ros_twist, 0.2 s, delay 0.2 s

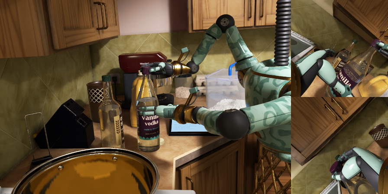R 482 -225 1276, 72 70 3, 70 -72 -1, 28, tips 8 15 104, 16 55 105, 3 56 106. L 447 -123 1145, 13 -98 -16, -99 -13 -1, 81, tips 13 31 89, 18 -110 90, 3 -110 91. Camera 514 840 1448, -2 -97 -26, -100 4 -7

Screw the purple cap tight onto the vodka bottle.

right_twist: {linear: {x: 0.002, y: 0.002, z: -0.001}, angular: {x: 0.00, y: 0.00, z: 0.00}}
right_gripper: {position: 0.013}
right_thumb: {thumb_x: 0.000, thumb_y: 0.000, thumb_z: 0.000}
right_index: {index_x: 0.000, index_y: 0.000, index_z: 0.000}
right_middle: {middle_x: 0.000, middle_y: 0.000, middle_z: 0.000}
left_twist: {linear: {x: 0.037, y: -0.034, z: -0.039}, angular: {x: -0.26, y: 0.00, z: 0.04}}
left_gripper: {position: 0.081}
left_thumb: {thumb_x: 0.000, thumb_y: 0.000, thumb_z: 0.000}
left_index: {index_x: 0.000, index_y: 0.000, index_z: 0.000}
left_middle: {middle_x: 0.000, middle_y: 0.000, middle_z: 0.000}
